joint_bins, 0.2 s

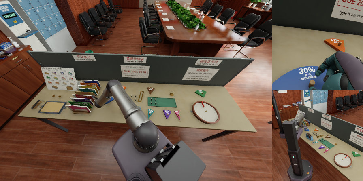R joints 4 89 27 67 63 -56 -12, 702 17 844, 42 4 -91, 34 -93 12, 13, tips 15 28 124, 15 70 125, 6 44 74, -10 40 66, -22 39 59. Torso joints 877. Base. Head -38 51. Camera 4 107 1757, 49 -39 -78, -62 -79 0

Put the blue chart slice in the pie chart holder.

127 131 127 123 128 129 127 23 128 130 128 128 126 128 128 128 128 128 128 128 128 128 128 128 128 128 128 128 128
